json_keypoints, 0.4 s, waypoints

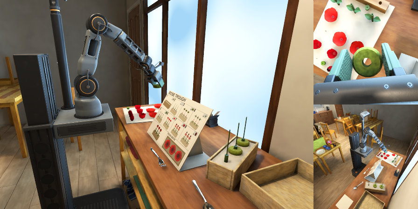R 516 122 281, 55 34 -76, 52 -86 0, 57. Base. Camera 94 -1040 500, 32 90 -28, 94 -33 0
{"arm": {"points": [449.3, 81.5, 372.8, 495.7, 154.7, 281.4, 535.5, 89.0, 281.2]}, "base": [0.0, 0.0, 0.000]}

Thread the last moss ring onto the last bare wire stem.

{"arm": {"points": [444.4, -30.5, 408.4, 503.0, 29.5, 316.2, 528.2, -32.3, 316.3]}}
